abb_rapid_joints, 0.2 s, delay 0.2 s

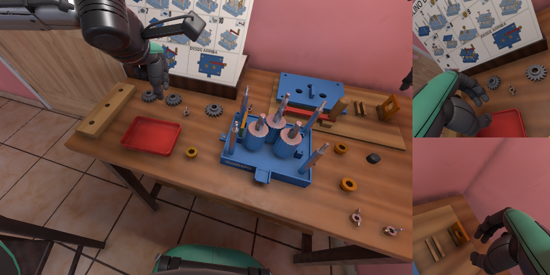R joints 110 64 -101 89 59 -94 97, 561 -451 970, 0 1 -100, 30 -96 -1, 22, tips 15 28 125, 23 65 125, 6 65 125, -10 40 66, -21 39 60. L joints 123 56 -109 129 66 -79 85, 467 156 986, -2 1 -100, -99 -16 1, 18, tips 15 -30 125, 24 -63 125, 6 -64 126, -9 -41 66, -21 -39 59. Torso joints 226. Base. Head 6 46. Camera 141 9 1266, 58 8 -81, 11 -99 -2
T_ROB_R: MoveAbsJ [109.8,63.6,-101.2,89.0,58.9,-93.7,96.9], vmax, fine, tool0;
T_ROB_R: g_MoveTo 21.6;
T_ROB_R: Set_thumb [15.1,28.4,124.6];
T_ROB_R: Set_index [23.4,64.9,125.3];
T_ROB_R: Set_middle [6.1,65.1,125.4];
T_ROB_R: Set_ring [-10.0,40.3,65.7];
T_ROB_R: Set_little [-21.3,39.2,59.7];
T_ROB_L: MoveAbsJ [123.5,56.2,-108.6,128.9,66.0,-78.9,84.6], vmax, fine, tool0;
T_ROB_L: g_MoveTo 18.0;
T_ROB_L: Set_thumb [14.7,-30.5,124.6];
T_ROB_L: Set_index [24.3,-63.2,125.3];
T_ROB_L: Set_middle [6.5,-63.8,125.8];
T_ROB_L: Set_ring [-9.5,-40.5,65.7];
T_ROB_L: Set_little [-21.5,-38.8,59.3];
Set_torso [226.0];
Set_base [0.0,0.0,0.0];
Set_head [6.4,46.0];

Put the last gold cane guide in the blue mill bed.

T_ROB_R: MoveAbsJ [105.2,51.1,-100.2,66.6,60.8,-96.9,104.5], vmax, fine, tool0;
T_ROB_R: g_MoveTo 21.5;
T_ROB_R: Set_thumb [15.3,28.4,124.3];
T_ROB_R: Set_index [23.6,64.8,125.5];
T_ROB_R: Set_middle [6.1,65.3,125.5];
T_ROB_R: Set_ring [-10.1,40.3,65.8];
T_ROB_R: Set_little [-21.0,39.2,59.8];
T_ROB_L: MoveAbsJ [123.6,71.9,-108.1,130.6,69.7,-67.0,56.7], vmax, fine, tool0;
T_ROB_L: g_MoveTo 17.8;
T_ROB_L: Set_thumb [14.7,-30.6,124.6];
T_ROB_L: Set_index [24.3,-62.9,125.3];
T_ROB_L: Set_ring [-9.5,-40.4,65.5];
T_ROB_L: Set_little [-21.1,-39.0,59.4];
Set_base [-0.1,0.0,0.0];
